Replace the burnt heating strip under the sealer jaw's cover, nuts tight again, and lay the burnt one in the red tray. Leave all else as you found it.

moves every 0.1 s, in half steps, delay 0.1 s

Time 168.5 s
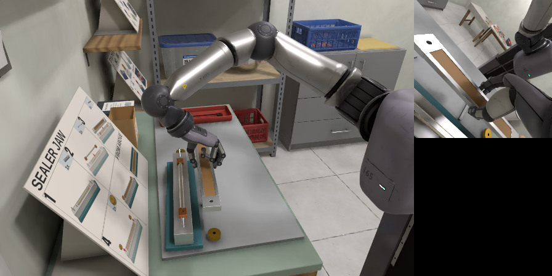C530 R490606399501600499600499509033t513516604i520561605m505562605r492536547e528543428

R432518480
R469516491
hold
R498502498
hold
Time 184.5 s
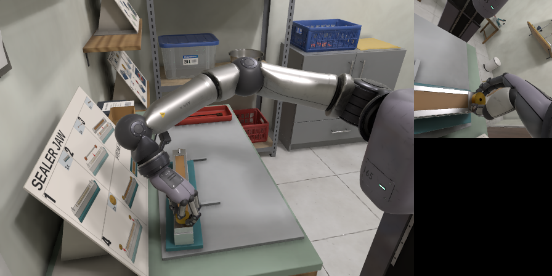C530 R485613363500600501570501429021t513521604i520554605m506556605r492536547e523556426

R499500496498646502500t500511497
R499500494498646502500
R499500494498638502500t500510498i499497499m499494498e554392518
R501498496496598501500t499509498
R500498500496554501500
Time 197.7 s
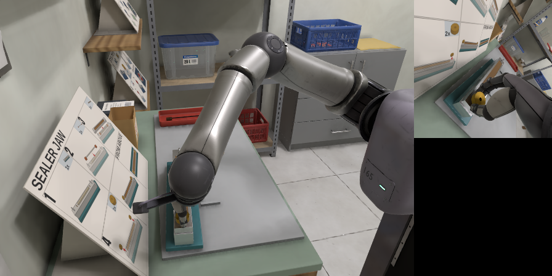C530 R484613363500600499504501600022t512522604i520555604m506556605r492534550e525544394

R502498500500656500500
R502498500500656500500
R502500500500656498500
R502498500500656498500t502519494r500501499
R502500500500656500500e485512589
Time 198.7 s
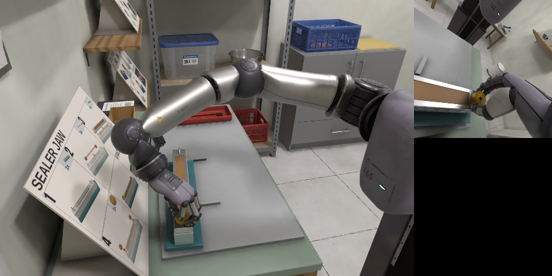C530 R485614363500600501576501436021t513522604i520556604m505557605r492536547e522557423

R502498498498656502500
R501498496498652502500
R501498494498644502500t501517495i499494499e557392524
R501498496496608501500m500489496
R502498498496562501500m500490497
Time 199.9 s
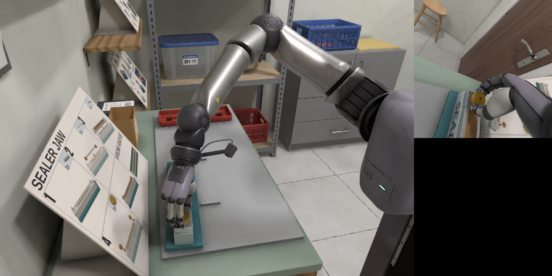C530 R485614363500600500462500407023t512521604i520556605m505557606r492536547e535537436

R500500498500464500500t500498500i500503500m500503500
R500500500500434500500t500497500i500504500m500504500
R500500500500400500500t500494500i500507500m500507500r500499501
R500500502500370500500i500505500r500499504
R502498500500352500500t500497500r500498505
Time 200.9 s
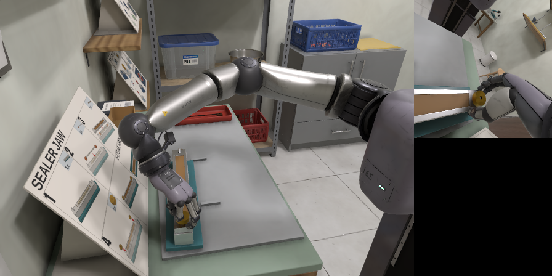C530 R484614363499600499590500455037t513514605i520564605m505564605r492533555e520560412

R503496496502344500500
R503496496502344500500e513482409
R502496498504344503500e520448434
R500496498504344503500e527420451
R500496500502344502500
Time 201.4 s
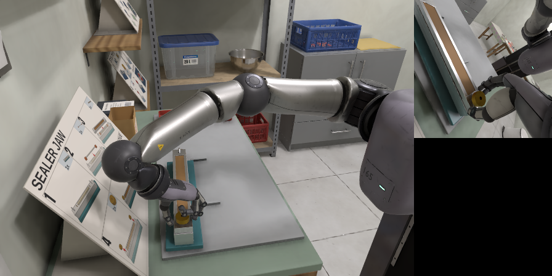C530 R484614363500600499580501560037t513514605i520564605m505565605r492533555e522555394

R500496500502346500500
R500496500502346500500
R500498500502346500500
R502498498500344500500
R505498497500344500500e525438578
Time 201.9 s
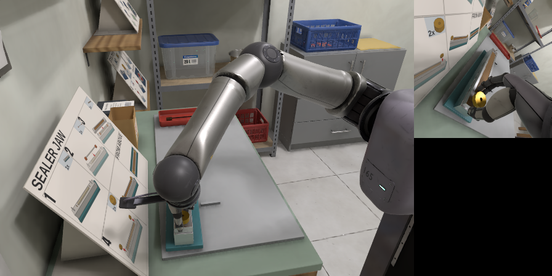C530 R484614363500600500482500598037t513514605i520564605m505565605r492533555e526540400

R505496497500346500500
R507498497500346500500
R506498499500346500500
R506498499500346500500
R504498499500346500500
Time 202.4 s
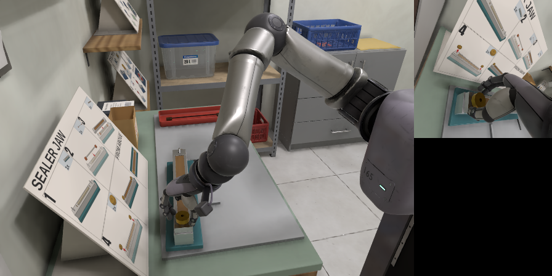C530 R484614362501600500408501539037t513514605i520564605m505565605r492533555e530533416

R504498499500364502500
R502498500500408502500
R500498500
hold
hold
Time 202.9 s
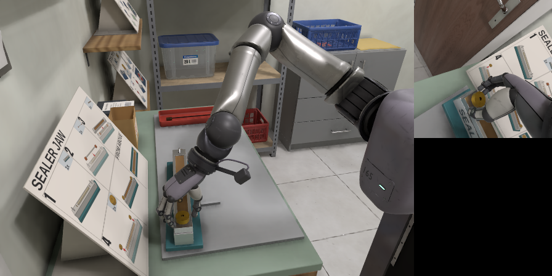C530 R485614363500600500410500457037t513514605i520564605m505565605r492533555e534536434

hold
hold
hold
R500498498500502500500t500505500i500495500m500496500
R503498496500504500500
R503498496500508500500t500505500i500495500m500496500
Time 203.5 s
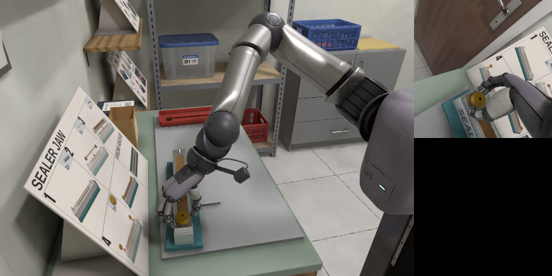C530 R484614363500600500410500457031t513517605i520560605m505562605r492533555e534536434

R502498498500512500500t500505500i500495500m500496500
R500498498500524500500t500504500m500496500
R500498498500540500500t500504500m500496500
R500500498500578500500t500505499i499498499m500499500e485490447
R500500498500614500500t501512497i499495499m500497499r500501498
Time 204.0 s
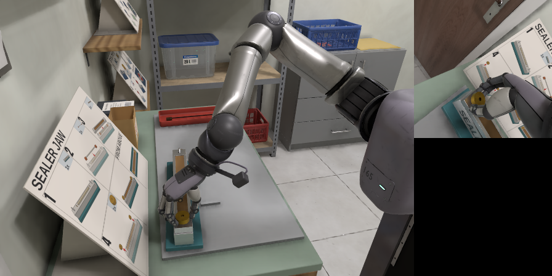C530 R484613362501600500402501478024t512520605i520556605m505558605r492533555e533534430

R500500498500642500500t502518494i499492497m500493497r500500497
R498500500500652502500t503519494i499491497m500492497
R498498500502656502500t503519494i498490497r500500498
R500498500502656502500t503519494i498492498r500500498
R500498500502658500500r500500498
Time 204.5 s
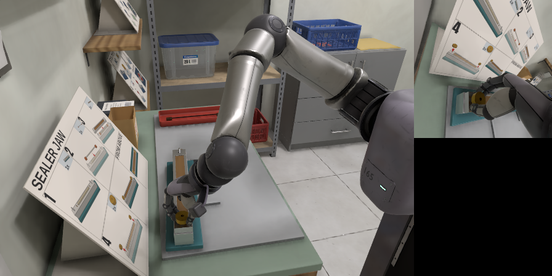C530 R484614363500600500432500574022t512522604i520555605m505557604r492534552e528535407

R502498500500658500500r500500498
R502498500500658500500
R502500500500656500500i499491497r500501498
R502500500500656500500
R502500500500654500500
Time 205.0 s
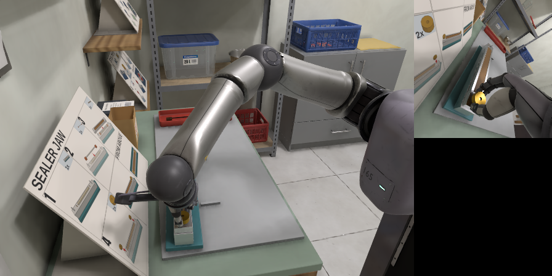C530 R484614363500600500537500593021t512523604i520556605m505558605r492535549e524548393

R504498501500656500500t503517494r500501498
R504498501500656500500
R504500501500656500500
R504500501500656500500t502518494m499492497r500501499e483512589
R504500499500656498500e491508622
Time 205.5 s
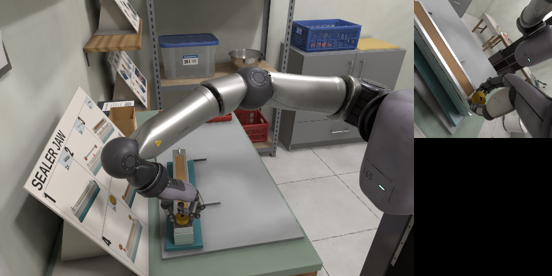C530 R484614363499600500600501508021t513523604i520556605m505557604r492536547e521556399

R502500498500656498500e501514650
R502498498500656500500
R503498496500658500500
R503498496500658502500e547466638
R501498496498656500500
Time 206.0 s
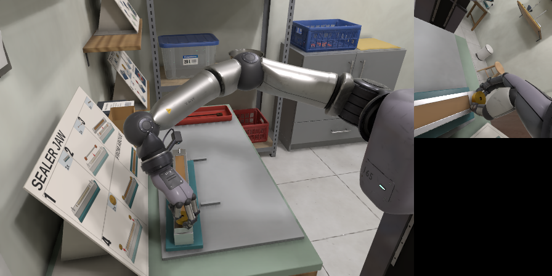C530 R485614363500600502551501414021t514523604i520556605m505557604r492536546e524555428

R501498496498652502500
R501498494496644501500t500518494e557394528
R503498496496608501500
hold
R500498498498524500500
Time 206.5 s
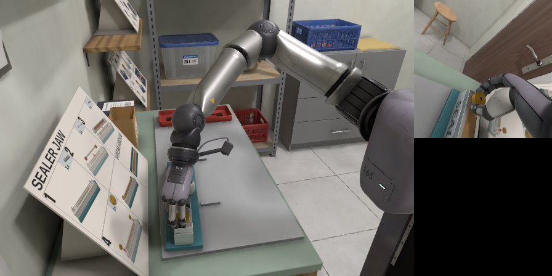C530 R485614363500600500465500406021t512522604i520555605m505557604r492536546e534538436

hold
hold
hold
R500498498502496500500t501512497i499495499m500496499
R500498498500490500500t500502500i500499500m500499500
R500498498500470500500t500499500i500501500m500501500
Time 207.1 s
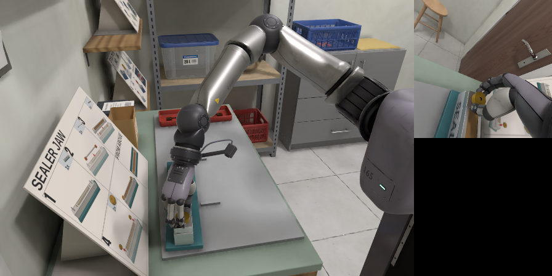C530 R485614363500600500464500407023t512521604i520556605m505557605r492536546e534538436

R500500498500446500500t500498500i500502500m500503500
R500500500502412500500t500497500i500504500m500504500
R500500500500382500500t499495500i500506500m500505500r500499501
R500500500500362500500t499494500r500499504
R502498498498354500500t500496500i500504500r500499505
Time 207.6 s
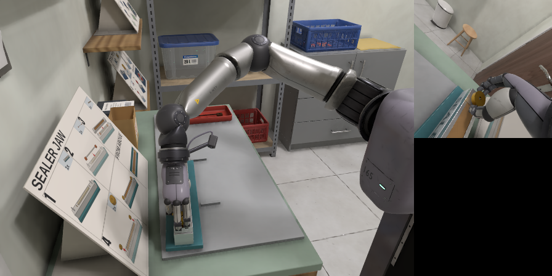C530 R484614363500600501525501403033t512516604i520561605m505562605r492535548e527552434

R502498498498350500500r500500505
R502498498500350498500m501501500r500499505
R502498498500350498500i500501500
R502498498502350500500t500501500r500499503
R502498498502352500500
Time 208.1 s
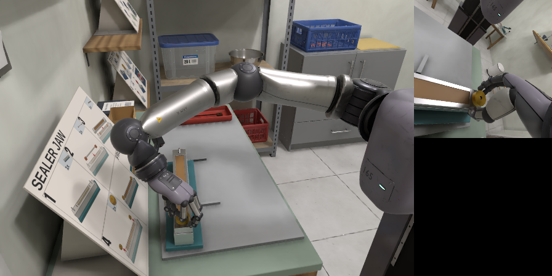C530 R484614363500600499593500464037t513514604i520563605m505564605r492534554e520560415

R502498498502352500500
R502496498502352500500e513478423
R501496496502350502500e521444440
R500496498502350502500e526418459
R500496500504350503500
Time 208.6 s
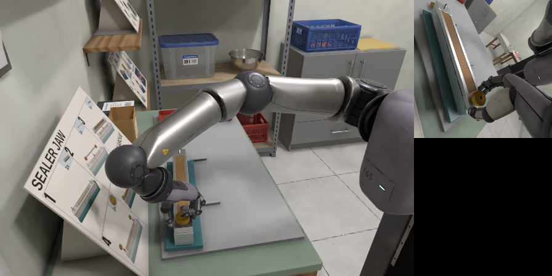C530 R484614362500600499570501572037t513515604i520564605m506564605r492534555e522555393

R502496502504352501500
R502498502502352500500
R502498500500352500500
R502498498500350500500
R503496496500350500500
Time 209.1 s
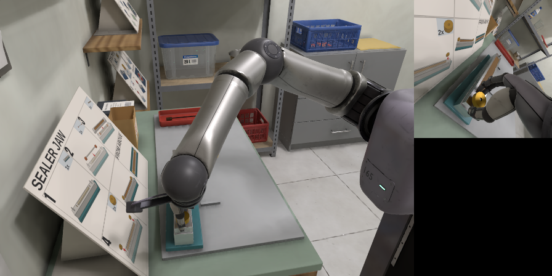C530 R484614363500600500471500596037t513515604i520564605m506564605r492534555e526540400

R505496497500352500500
R505498497500352500500
R505498497500352500500
R504500499500352500500
R506498499500360500500
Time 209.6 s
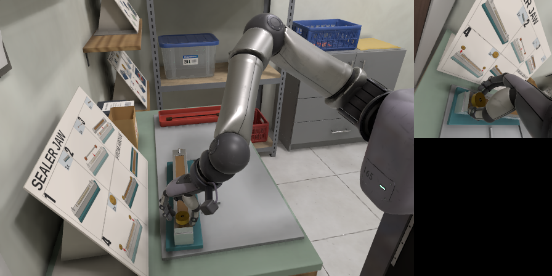C530 R484614362501600500402501521037t513515604i520564605m506564605r492534555e531534420

R504498499500400502500
R502498498500444502500
hold
hold
hold
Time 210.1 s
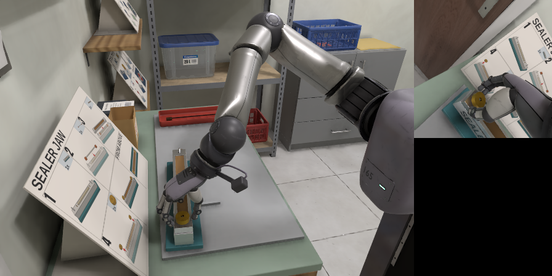C530 R484614362500600500403500476037t513515604i520564605m506564605r492534555e533535430

hold
R502498500498504500500t500505500i500496500m500496500
R502498500498506500500
R502498500500508500500i500496500
R500498500500512500500t500504500i500496500m500496500
R500498498500524500500i500496500
